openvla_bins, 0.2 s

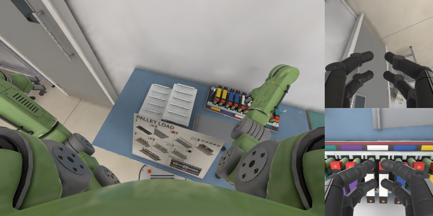R 519 -19 769, 4 47 88, -94 -29 20, 9, tips 18 -14 146, 18 11 145, -18 11 145, -18 -11 145. L -519 -64 524, -32 7 94, -76 57 -30, 17, tips 18 16 146, 18 -17 147, -18 -17 146, -18 16 146. Base. Head 0 62. Camera 816, 0 -47 -88

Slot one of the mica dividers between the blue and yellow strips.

153 164 113 128 126 128 28 128 128 128 128 128 128 128 128 128 128 128 128 128 128 128 128 128 128 34 128 128 128 128 128 128 128 128 128 128 128 128 128 128 128 128 128
